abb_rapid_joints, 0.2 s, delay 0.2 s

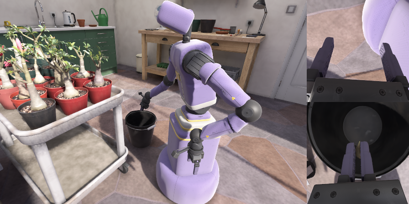R joints 12 28 5 46 10 -29 49, 276 -440 367, 25 -40 -88, -84 -54 0, 8. L joints -40 46 -10 115 20 -52 32, 99 255 436, -1 0 -100, 0 -100 0, 68. Torso joints 113. Camera 381 780 1061, -14 -88 -45, -99 15 2
T_ROB_R: MoveAbsJ [11.8,28.2,5.0,46.3,10.1,-28.7,49.4], vmax, fine, tool0;
T_ROB_R: g_MoveTo 7.5;
T_ROB_L: MoveAbsJ [-39.7,45.6,-9.6,115.3,20.0,-51.7,31.5], vmax, fine, tool0;
T_ROB_L: g_MoveTo 68.0;
Set_torso [113.0];

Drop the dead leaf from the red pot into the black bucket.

T_ROB_R: MoveAbsJ [8.4,27.8,9.0,55.7,10.1,-33.0,48.7], vmax, fine, tool0;
T_ROB_R: g_MoveTo 7.8;
T_ROB_L: MoveAbsJ [-41.9,45.1,-6.4,118.5,19.2,-51.7,31.2], vmax, fine, tool0;
Set_torso [71.1];
